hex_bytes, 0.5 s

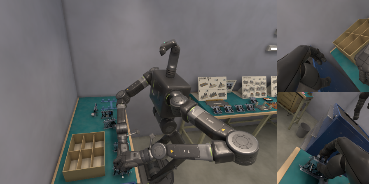R -10 820 512, 6 97 -25, 20 -26 -95, 9, tips 15 34 124, 23 58 125, 6 58 125, -10 40 63, -21 39 57. L -25 670 412, -34 94 0, 94 34 0, 42, tips 14 -19 124, 24 -75 125, 6 -75 125, -10 -40 66, -22 -40 59. Base. Camera 1686, 4 50 87, 100 -8 0

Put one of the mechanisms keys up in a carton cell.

80A8935E98137D9888FFF8008008008008008008067F47F78028057C97FB8047E180080080080080080090F800800800800800800800800800800800800800800800800800800
